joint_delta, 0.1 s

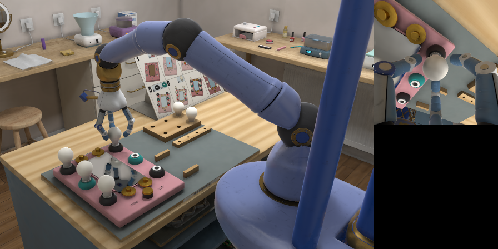R joints -29 54 -31 69 27 65 83, 603 127 104, 0 0 -100, 8 -100 0, 54, tips 0 -35 147, 30 18 147, -30 17 146. Torso joints 571. Base. Camera -315 753 696, 61 -64 -46, -72 -69 1

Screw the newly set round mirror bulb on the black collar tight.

R530489560495443492258501t500500500i500500500m500500500 B500500500
